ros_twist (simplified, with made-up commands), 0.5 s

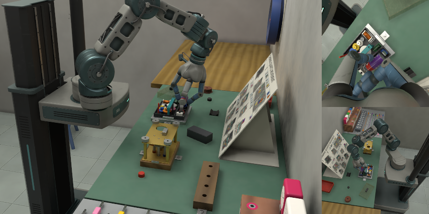R 402 124 69, -26 -1 -97, 97 3 -26, 24, tips 0 -20 157, -23 0 98, 0 23 158, -21 0 124. Base. Camera 650 -1205 617, -23 89 -40, 97 26 2

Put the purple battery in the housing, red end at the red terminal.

twist: {linear: {x: 0.001, y: 0.000, z: -0.017}, angular: {x: 0.00, y: 0.00, z: 0.00}}
gripper: {position: 0.009}
thumb: {thumb_x: 0.000, thumb_y: 0.000, thumb_z: 0.000}
index: {index_x: 0.000, index_y: 0.000, index_z: 0.000}
middle: {middle_x: 0.000, middle_y: 0.000, middle_z: 0.000}
ring: {ring_x: 0.000, ring_y: 0.000, ring_z: 0.000}
cmd_vel: {linear: {x: 0.000, y: 0.000}, angular: {z: 0.000}}
